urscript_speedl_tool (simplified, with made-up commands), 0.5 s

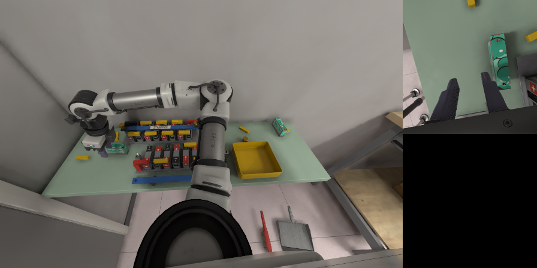R -379 445 307, -26 96 -2, -5 1 100, 34. Base. Head -6 48. Camera 542, 0 75 66, 100 0 0

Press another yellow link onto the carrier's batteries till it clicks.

speedl(in_tool([0.228, 0.045, 0.103, -0.01, -0.01, -0.01]), a=5)
rq_move(176)
set_base([0.000, 0.000, 0.000])
set_head([0.00, 0.00])
